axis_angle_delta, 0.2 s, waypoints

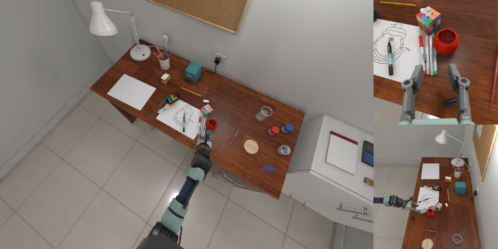R 495 50 843, 72 21 -66, 28 -96 0, 47. Base. Camera 248 28 1599, 31 18 -93, 50 -86 0

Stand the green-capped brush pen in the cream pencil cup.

position: 0.0 0.0 -1.2
